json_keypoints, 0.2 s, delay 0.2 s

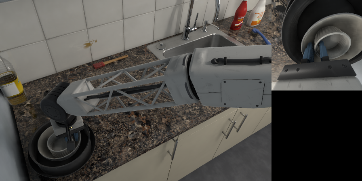R 770 664 73, 0 5 -100, 0 100 5, 19. Camera 267 685 761, 61 -36 -71, -50 -87 1
{"arm": {"points": [770.0, 657.4, 192.8, 770.0, 644.1, 71.9, 770.0, 683.3, 74.0]}}

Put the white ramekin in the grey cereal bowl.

{"arm": {"points": [769.7, 656.8, 202.1, 769.7, 644.6, 81.2, 769.7, 681.7, 83.2]}}
